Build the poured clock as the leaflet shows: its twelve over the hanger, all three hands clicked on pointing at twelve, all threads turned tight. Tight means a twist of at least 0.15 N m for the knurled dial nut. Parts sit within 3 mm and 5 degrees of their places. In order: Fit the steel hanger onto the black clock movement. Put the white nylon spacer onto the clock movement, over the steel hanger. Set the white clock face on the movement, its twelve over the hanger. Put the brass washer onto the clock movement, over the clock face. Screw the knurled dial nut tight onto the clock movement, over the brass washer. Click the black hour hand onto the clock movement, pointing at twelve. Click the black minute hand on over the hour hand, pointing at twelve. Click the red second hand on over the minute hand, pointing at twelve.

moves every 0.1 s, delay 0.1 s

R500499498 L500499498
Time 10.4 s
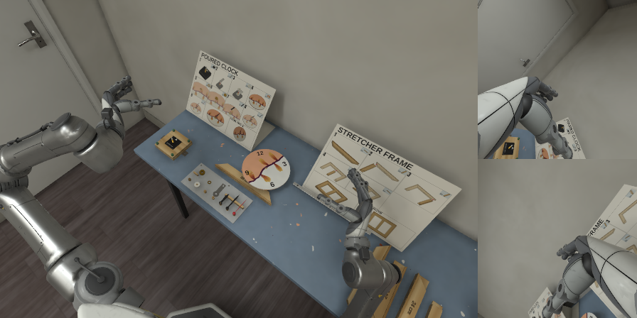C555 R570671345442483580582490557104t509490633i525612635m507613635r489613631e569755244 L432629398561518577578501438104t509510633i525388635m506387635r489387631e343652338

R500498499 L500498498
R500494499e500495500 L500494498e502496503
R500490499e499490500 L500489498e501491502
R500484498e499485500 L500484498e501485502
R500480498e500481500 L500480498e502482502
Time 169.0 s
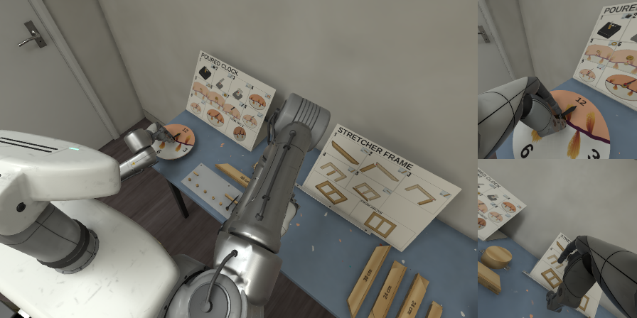C555 R536703342532585541550447569041t512511630i516590632m506547580r489544572e532610349 L423736443548585522543499410005t516466634i517436635m507452569r489454562e349708345

Lt500503500i500498500
Lt500500499i500499500m500500502r500501501
Lt501498500m500501505r500502505
L500498499500500501500t501497500m500500505r500501506
L501498499498500504500m499500505r500501506
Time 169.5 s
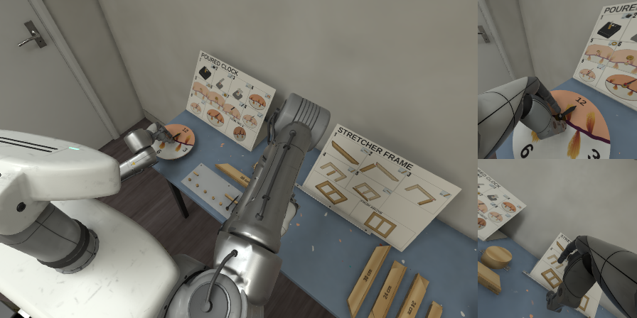C555 R536703342533585541550447569041t512511630i516590632m506547580r489544572e532610349 L423736443548585522543499410009t516468634i517433635m507453573r489456565e349708345

L502497499496500509500m499499504r500501504e506494518
L503497500495500513500m500500502
L504497500494500516500m500500502r500500501
L504497500493500517500m500500502r500500501
L504497500493500517500
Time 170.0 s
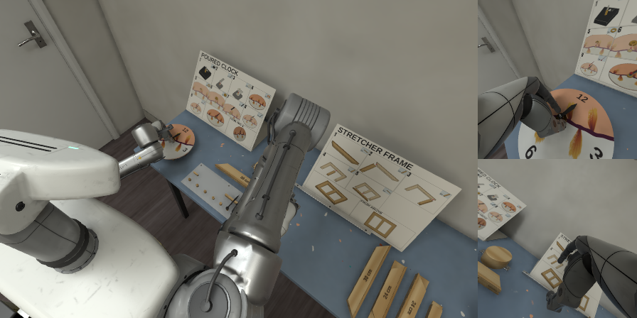C555 R536703342533585541550447569041t512511630i516590632m506547580r489544572e532610349 L424736443530594515543500410007t516466634i517433635m507453578r489457570e352706353

L504497500493500517500m500500502
L504497500493500517500
L504497500494500515500e519492524
L503497499495500512500e515493520
L501497499497500507500
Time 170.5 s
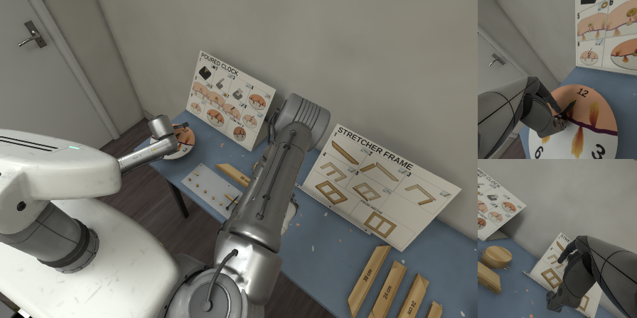C555 R536703342532585541550447569041t512511630i516590632m506547580r489544572e532610349 L424735443503600504543502410007t516466634i517433635m507453580r489457571e362702365

hold
L500499499
hold
Lt500498500i500501500r500500501
Lt501495500i500504500
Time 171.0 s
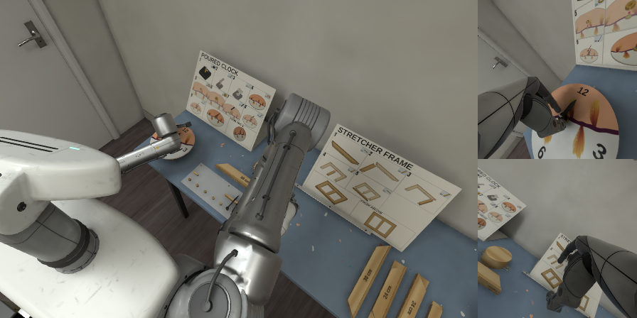C555 R536703342533585541550447569041t512511630i516590632m506547580r489544572e532610349 L424735443499600502543502410007t516466634i517433635m507453580r489457571e364701368

Li500504500
Lt501496500i501505500
Lt500501500i501505500
L500499500i501505500
Lt500494498i500504498r500500499
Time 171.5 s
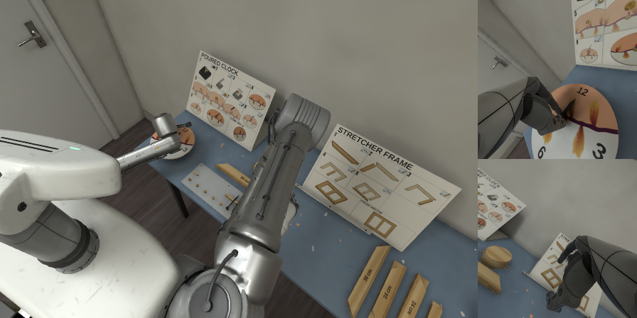C555 R536703342532585541550447569041t512511630i516590632m506547580r489544572e532610349 L424735443499600502543502410002t516464635i518439636m507453580r489457572e364701368

Lt502486496i501508496m500500497r500500497
Lt502482494i502511495
Lt502483495m500500497r500500497
Lt502485495m500500497r500500497
Lt501487496i501510497m500500497r500500497
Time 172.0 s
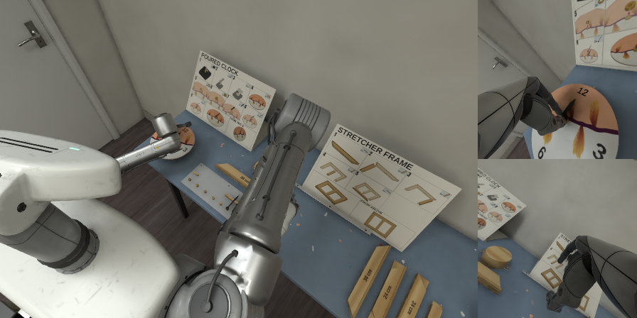C555 R536703342532585541550447569041t512511630i516590632m506547580r489544572e532610349 L424735443499600502543502410000t517460634i518440635m507452576r489457567e364701368

Lt500493498i500504499m500500497r500500497
Lt500497499m500500497r500499498
Lt500495498i500502499
L500503499t500493498i500503499m500500499r500499500
L500504499t501491498i501504499
Lt501490497i501505498
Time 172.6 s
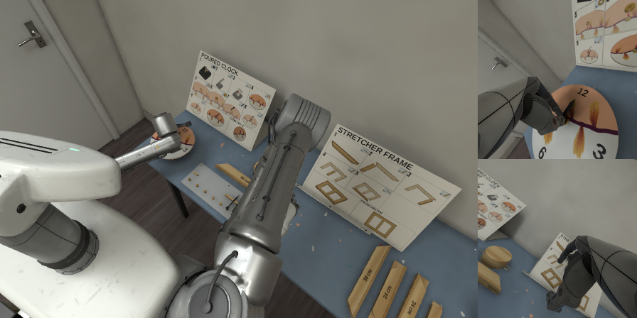C555 R536703342532585541550447569041t512511630i516590632m506547580r489544572e532610349 L424734443499600502543503410000t517458633i518444633m507452572r489456564e364701368

Lt500489496i501507497r500499499
Lt501488496i502508497
Lt501488496i502510496m500500499
Lt501486495r500500499
Lt501485495i501512495m500500498
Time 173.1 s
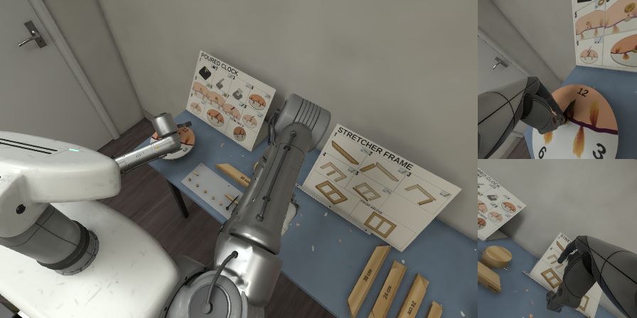C555 R536703342532585541550447569041t512511630i516590632m506547580r489544572e532610349 L424734443499600503543503410000t517457633i519444634m507452572r489455564e364701368

Lt501484494i502513494r500500499
L499505500500499500500t501483494i502514494m500500498r500499499
L499505499500492500500t502482493i503515493r500499498
L500504499500487500500t502481492i503516492
L500505499499489500500t501480492m500499499
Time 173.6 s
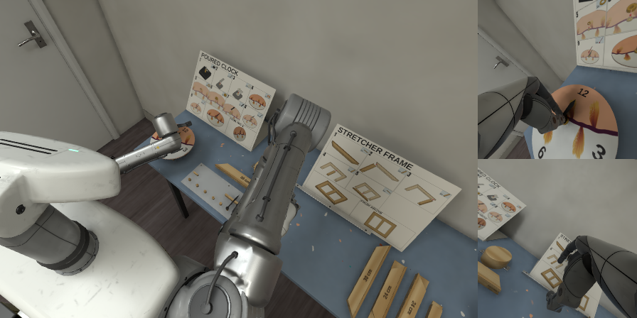C555 R536703342532585541550447569041t512511630i516590632m506547580r489544572e532610349 L424734443499600503546503411000t517457633i518445634m507452570r489454562e365702368

Lt502480492m500499499r500500499
L501505500t502480492
Lt502480492i499516492m500500499
L501505500500497500500t503480492
L500505500500481500500t503480492
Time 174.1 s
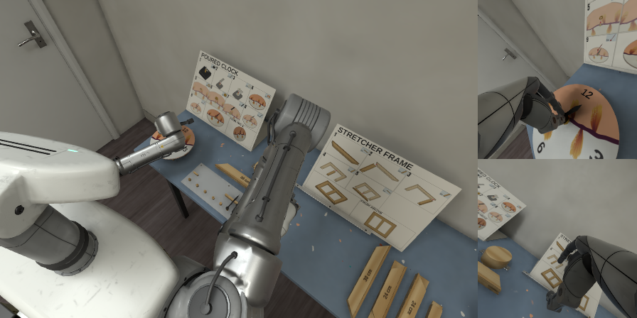C555 R536703342532585541550447569041t512511630i516590632m506547580r489544572e532610349 L424734443499600502554503416000t517457633i521445634m507451568r489454560e369703368

L500505498499466500500e543505503
L500504497499472501500
Lt502481492
Lt501482492
Lt501483493
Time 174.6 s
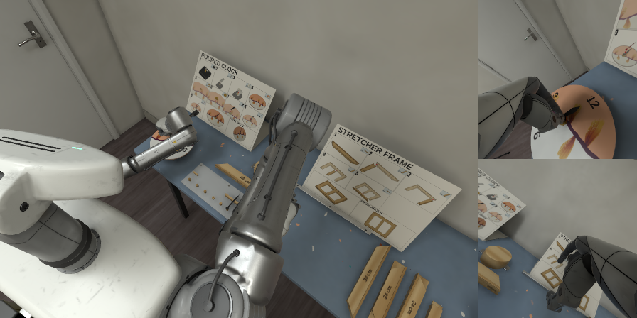C555 R537703342532585541550448569041t512511630i516590632m506547580r489544572e532610349 L425734443498600502580503439000t518454633i518444634m507451568r489454560e381704369

L498504498499499500500t501483493
L498504498499496500500t501483493e509503497
L498504498499493500500t501483493e516505494
Lt501483493e513504495
L498504497500498500500t501483493
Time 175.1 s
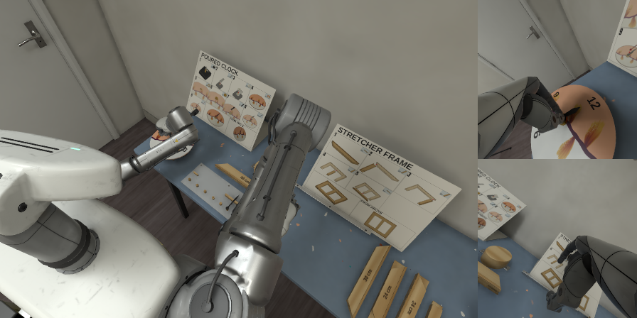C555 R537703342532585541550447569041t512511630i516590632m506547580r489544572e532610349 L425734443498600502582503443000t518454633i518444634m507451568r489454560e384705368

L498504497t501483493
Lt501483493
Lt501483493
L498506497t501483493
L498508497t501483493
L498509497t501483493
Lt501483493
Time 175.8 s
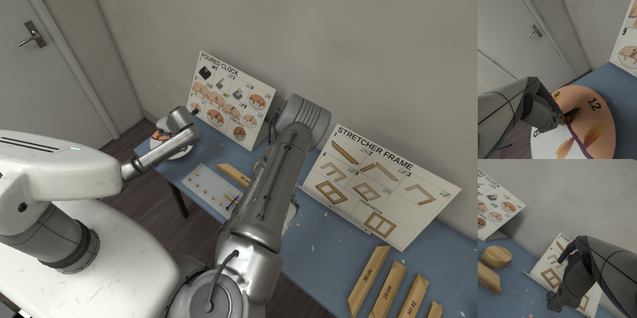C555 R537703342532585541550447569041t512511630i516590632m506547580r489544572e532610349 L425734443498600502583503445000t518454633i518444634m507451568r489454560e385705368

Lt501483493
L498510498t501483493
Lt501483493
Lt501483492
Lt501483493
Lt501483493
Lt501483493
L498511497t501483493
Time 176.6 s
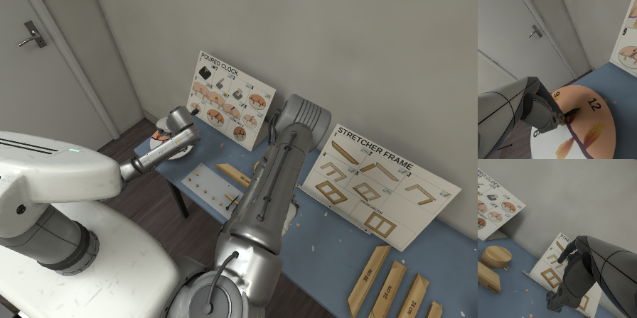C555 R537703342532585541550447569041t512511630i516590632m506547580r489544572e532610349 L425735443498600503583503445000t518455633i518444634m507451568r489454560e386705368

Lt501483493
L498512497t501483493
Lt501483493
Lt501483493
L498513497t501483493
Lt501483493
Lt501483493
Lt501483493
Lt501483493
Lt501483493
L498514498t501483493
Lt501483493
L498515497t501483493
Lt501483493
Lt501483493
L498516497t501483493
Lt501483493
Lt501483493
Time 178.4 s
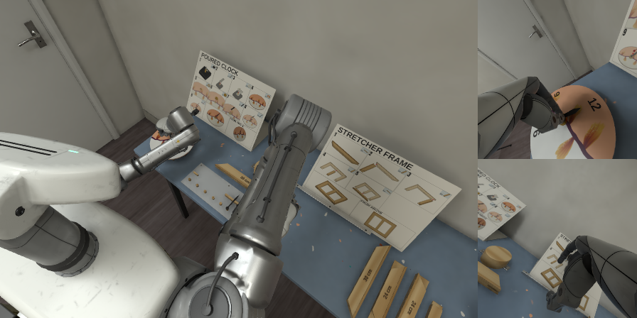C555 R537703342532585542550447569041t512511630i516590632m506547580r489544572e532610349 L425735443498600503583504445000t518454633i518444634m507451568r489454560e386705368

Lt501483493
Lt501483493
L499501501500500500500t501483493
L499505499499500500500t500490496i502510496m500500502r500501502
L498509498498499500500t499503500i500497500m500501504r500502506
L497507496t498512501i498488501m500501510r500502507
L497503496499500500500t497514502i497486502m500501506r500501506
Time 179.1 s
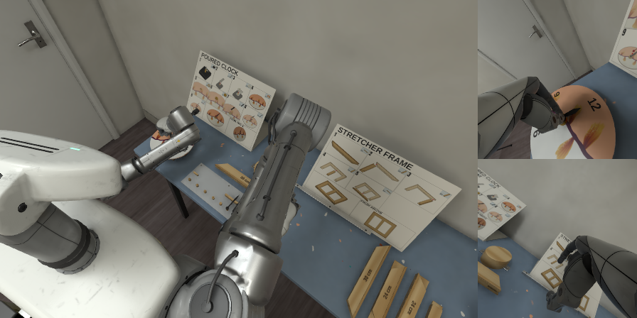C555 R537703342532585541550447569041t512511630i516590632m506547580r489544572e532610349 L425735444498600502583503445000t518455632i519443634m507452570r489455563e386705368

L498498498t497515502i497485502r500501506e506503496
L499492499t499507501i499494501m499500502e513504494
L501493498t500501500i500499500e512503495
Lt500498500i500502500m500500502
Lm500500502
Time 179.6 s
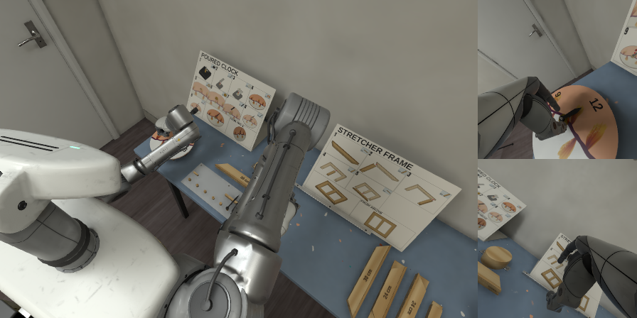C555 R536703342532585541550447569041t512511630i516590632m506547580r489544572e532610349 L424734443498600501583502445014t515470634i516428636m507453578r489457572e389707365

Lm500500502
Li500501500
hold
L500495499e507500498
L500488498e517503494
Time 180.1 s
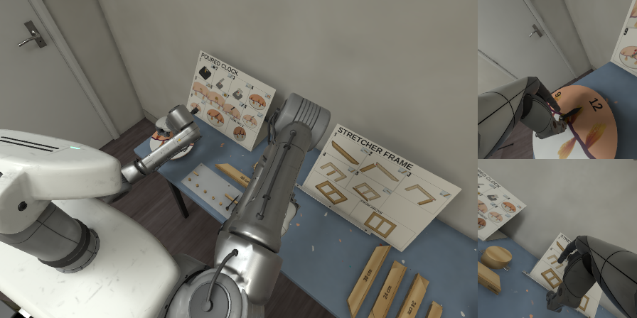C555 R536703342532585541550447569041t512511630i516590632m506547580r489544572e532610349 L424734443498600501583503445011t515468634i516430636m507453580r489457572e389707365

L503486493501501499500e521506489
L509489485502502498500e518508484
L517495473503503497500e512511477
L524500462505504496500
L529504455506506495500
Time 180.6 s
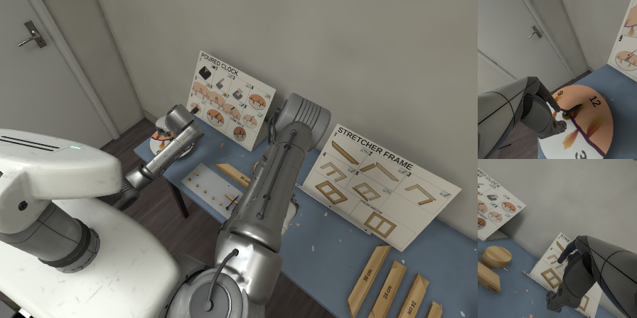C555 R537703342532585541550447569041t512511630i516590632m506547580r489544572e532610349 L429729436502600504582501442011t515468634i516430636m507453580r489457572e397713354

L531505452506506494500
L531505451506506493500
L531505452506506493500e500511463
L531505452506507494500e498509465
L531505453506507494500e498507465
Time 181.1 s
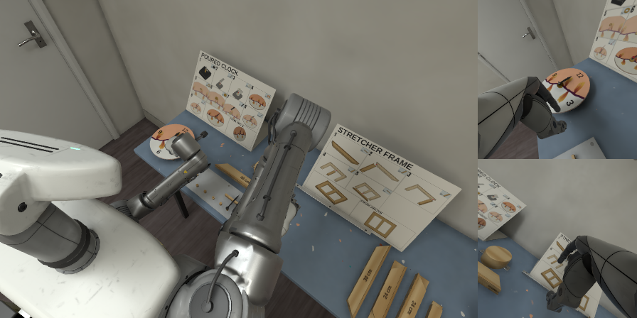C555 R537703342532585541550447569041t512511630i516590632m506547580r489544572e532610349 L444731414512598515576500435011t515468634i516430636m507453580r489457572e398719337

L531505452506507493500e499506464
L530505452506506493500e498504466
L530505452505506493500e498503468
L531505453505507493500e497502470
L531505453506507493500e497501472
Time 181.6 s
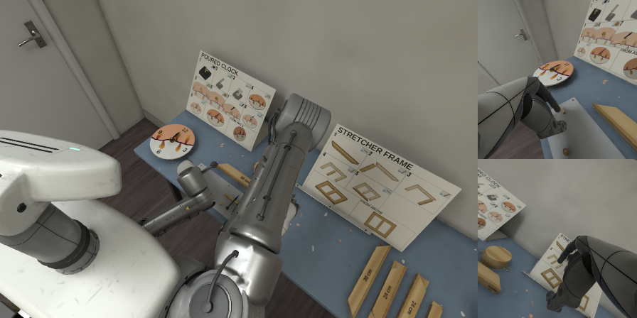C555 R537703342532585541550447569041t512511630i516590632m506547580r489544572e532610349 L460733390525594523568500426011t515468634i516430636m507453580r489457572e396721319

L530506453506507493500e497500474
L530506454506507494500e496500479
L529505455506506494500e496500488
L524504461505505494500e498500492
L517503472503504495500e499500494
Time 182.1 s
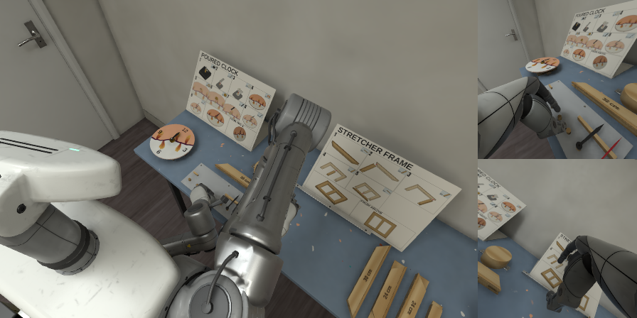C555 R537703342532585541550447569041t512511630i516590632m506547580r489544572e532610349 L477736366538587530559502419011t515468634i516430636m507453580r489457572e394722307

L510502485501503497500
L504501494
hold
hold
hold
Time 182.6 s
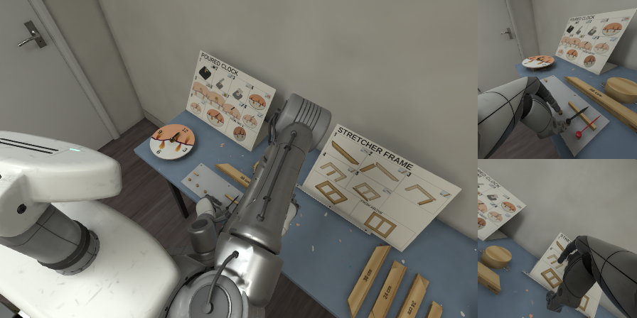C555 R537703342532585541550447569041t512511630i516590632m506547580r489544572e532610349 L482737359543585531556502417011t515468634i516430636m507453580r489457572e394722305

hold
hold
L497499500
hold
hold
L499500500
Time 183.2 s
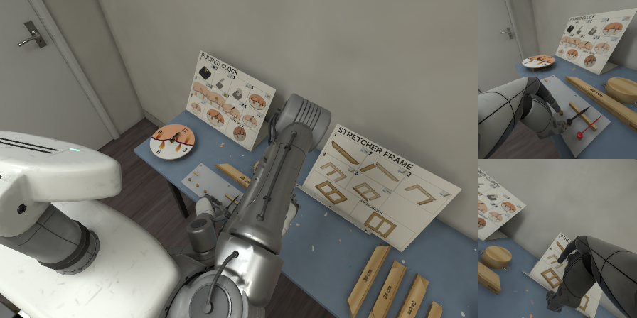C555 R537703342532585541550447569041t512511630i516590632m506547580r489544572e532610349 L482737359543585531555502417011t515468634i516430636m507453580r489457572e393722305

hold
L500500500
L503503501
L507507504500501500500
L510512506e505500516
L511516507500501500500e505500525
L507515505e502500519
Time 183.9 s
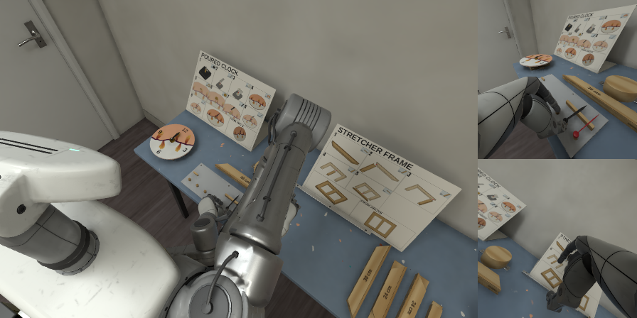C555 R537703342532585541550447569041t512511630i516590632m506547580r489544572e532610349 L485740360543585530555502416011t515468634i516430636m507453580r489457572e395722307

L502511502
L499505499
hold
hold
hold
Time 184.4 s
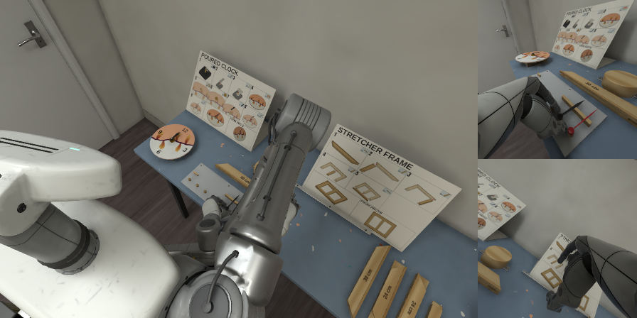C555 R537703342532585541550447569041t512511630i516590632m506547580r489544572e532610349 L487745362543585530554502416011t515468634i516430636m507453580r489457572e395722312

Lt500498500i500502500
Lt501495500i501506500
Lt501495500
Lt501495500i501506500
Lt501496500i500506500
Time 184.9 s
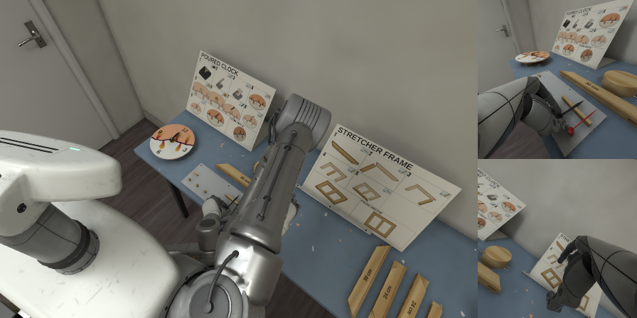C555 R537703342532585541550447569041t512511630i516590632m506547580r489544572e532610349 L487745362544585530554502416003t516464634i517436636m507453580r489457572e395722312

Lt501495500i500506500
Lt500498499i500503499
Lt500493498i501507497m500500498r500499498
Lt500492497m500500496r500500497
Lt501491497i502508497r500500497
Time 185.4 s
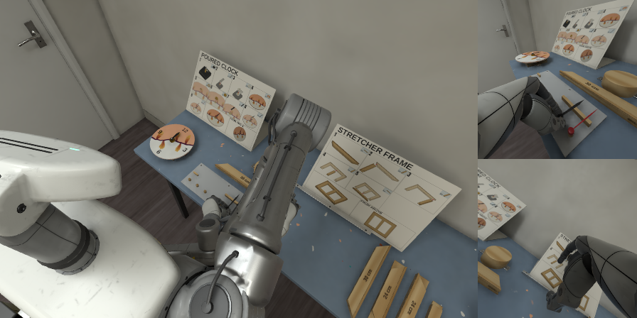C555 R537703342532585541550447569041t512511630i516590632m506547580r489544572e532610349 L487745362544585530554502416001t516463635i517439636m507453579r489456570e395722312

Lt500491498i501508498m500500497r500500497
Lt500492498m500500497r500500497
Lt501492498m500500497r500500497
Lt500492497m500500497r500500497
L500496500t500492497m500500497r500499497
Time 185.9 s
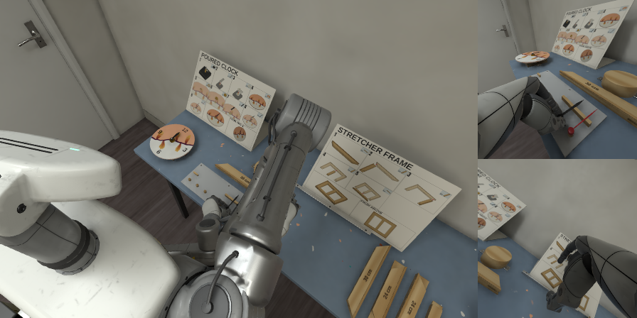C555 R537703342532585541550447569041t512511630i516590632m506547580r489544572e532610349 L487745362544585530554502416000t516462635i517439636m507452573r489456566e395722312

L499491500
L494486505t500492498m500500497r500499498
L488483511
L482479520
L476478526e487501518
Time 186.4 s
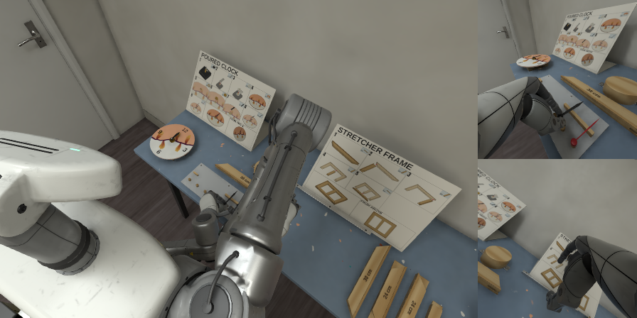C555 R537703342532585541550447569041t512511630i516590632m506547580r489544572e532610349 L484739365544585530554502416000t516462634i517439636m507452570r489455562e394722312

L471480532e481500522
L468485535501501501500e477499522
L465490538t500492498r500499500e472498521
L463494540500501500500t500492498e468497522
L462496541500502500500t500492498e467494522
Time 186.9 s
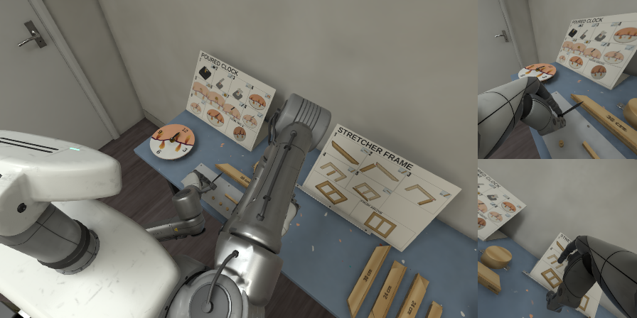C555 R537703342532585541550447569041t512511630i516590632m506547580r489544572e532610349 L468731383543585529553502415000t516462634i517439636m507452569r489455562e384722322

L462496541500502500500t500492498e466493521
L462497541t500492498e467491521
L463496540500501500500t500492497e467489521
L463496540500502500500t500492497e467487520
L463496540t500492498e468486519
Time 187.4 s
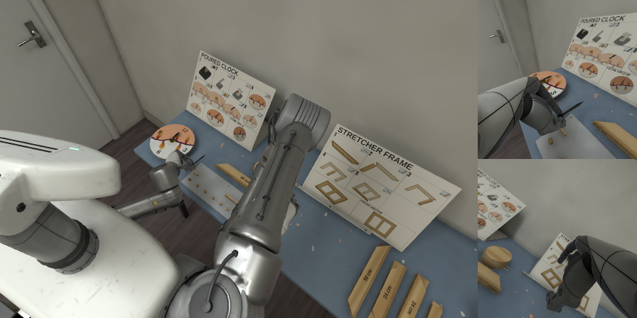C555 R537703342532585541550447569041t512511630i516590632m506547580r489544572e532610349 L449730405545585527550501413000t516462634i517439636m507452569r489454562e366717333

L462497541500501500500t500492498e469485519
L462496541500501500500t500492498e470483519
L462496541500502500500t500492498e471482518
L464496539500502500500t500492498e473481517
L466496536t500492498e477482516
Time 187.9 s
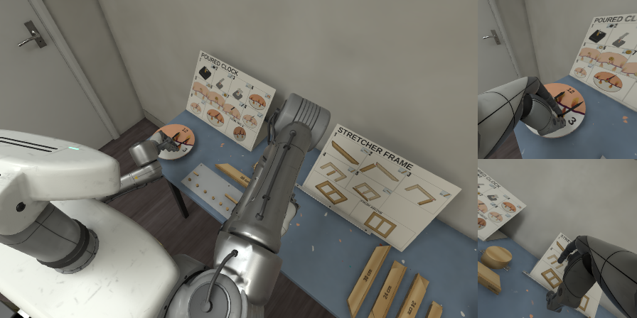C555 R536703342532585541550447569041t512511630i516590632m506547580r489544572e532610349 L430729427546586524547500412001t516463634i517439636m507452569r489454562e350709342

L470496532500501500500t500492498e481484515
L478497524t500492498e487488511
L486498514t500492498
L494498505t500492497
Lt500492497
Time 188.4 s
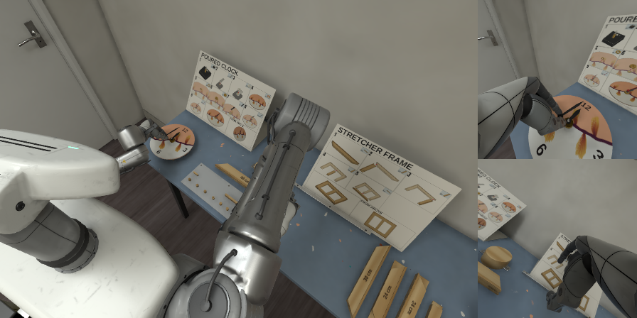C555 R536703342533585541550447569041t512511630i516590632m506547580r489544572e532610349 L418728440546586523546499411001t516463635i517439636m507452569r489454562e340702348

L500499499t500492498
Lt500492498
L501500499t500492498
L505503501t500492498
L510507503500499499500t500492498
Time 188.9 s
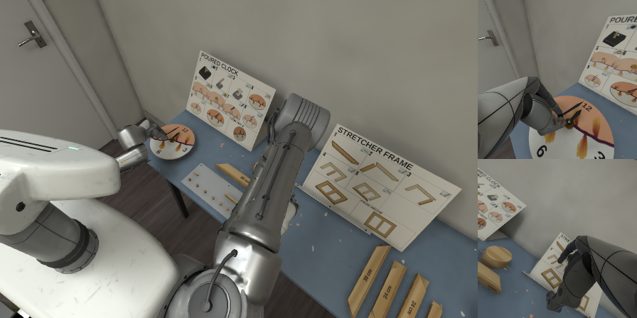C555 R536703342533585541550447569041t512511630i516590632m506547580r489544572e532610349 L418728440546586523546499411001t516463634i517439636m507452569r489454562e340702348

L513510504501499498500t500492498
L512511504t500492498
L507509502t499492498
L502505500t499492498
L500502498500500499500t499492497
